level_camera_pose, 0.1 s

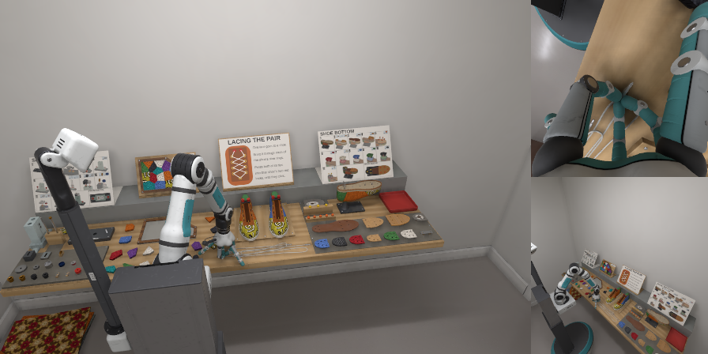R -262 1202 1225, -9 99 -9, 31 11 94, 3, tips 0 -9 133, 112 -36 130, 7 8 133, -6 8 133, -111 -36 131. Base. Camera 1203, -3 53 85, 100 5 0
R435801556491599491531511594003t500500500i500500500m500500500r500500500l500500500 B500500500

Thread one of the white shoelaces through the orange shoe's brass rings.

R434801556491599491531512594000t500500499i502499498m499500500r504496501l498499498
